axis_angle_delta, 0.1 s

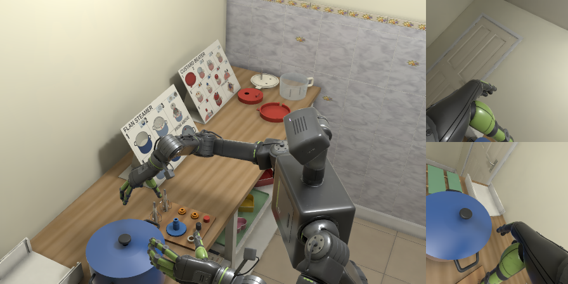R 543 -182 249, 0 -6 -100, 100 7 0, 96, tips 15 -12 123, 24 106 124, 6 107 125, -10 40 66, -22 39 59. L 464 266 500, 33 -94 0, -92 -32 -24, 96, tips 15 12 123, 21 -106 124, 4 -106 125, -13 -107 122, -28 -104 102. Base. Camera 516 1124 1400, -13 -80 -58, -99 16 1

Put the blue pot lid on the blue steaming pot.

done
